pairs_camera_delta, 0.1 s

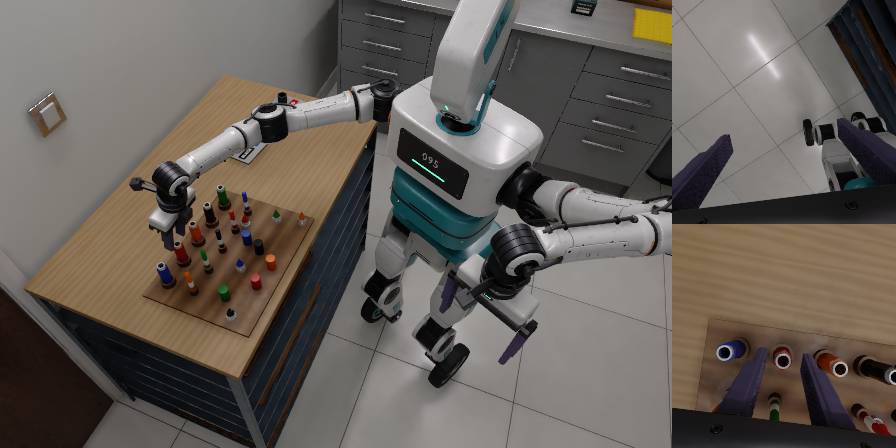R -425 39 1265, -24 54 81, 37 -72 59, 42. L 260 199 899, -1 63 78, -67 -58 46, 128. Base. Camera 1129, 1 -63 -78

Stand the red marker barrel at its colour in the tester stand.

R: position x=+0 y=+2 z=+2 | L: position x=+0 y=+0 z=+0 | base forward=+0 left=+0 turn_left=+0.0
